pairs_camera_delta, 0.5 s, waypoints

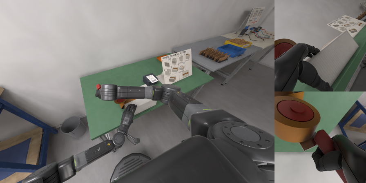R -214 -33 609, -31 -61 72, -40 78 49, 0, tips 35 58 92, 19 32 78, 7 31 76, -8 29 72, -21 28 68. L -28 165 688, 22 -6 97, -21 97 11, 96, tips 15 13 123, 21 -108 123, 4 -107 125, -13 -107 122, -28 -104 102. Base. Head -24 47. Camera 688, 0 -68 -74

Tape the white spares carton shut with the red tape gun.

R: position x=+7 y=-7 z=-1 rotation rx=-0.5 ry=-1.1 rz=+0.3 thumb thumb_x=-1 thumb_y=+1 thumb_z=-1 index index_x=+0 index_y=-1 index_z=-4 middle middle_x=+0 middle_y=+1 middle_z=-4 ring ring_x=+0 ring_y=+0 ring_z=-3 little little_x=+0 little_y=+0 little_z=-5 | L: position x=-3 y=+5 z=+6 rotation rx=-1.4 ry=-0.4 rz=-0.1 grip=-6 thumb thumb_x=+1 thumb_y=+1 thumb_z=+0 index index_x=+0 index_y=-2 index_z=-2 middle middle_x=+0 middle_y=+16 middle_z=+2 ring ring_x=+0 ring_y=+0 ring_z=+0 little little_x=+0 little_y=+0 little_z=+0 | base forward=+0 left=+0 turn_left=+0.0
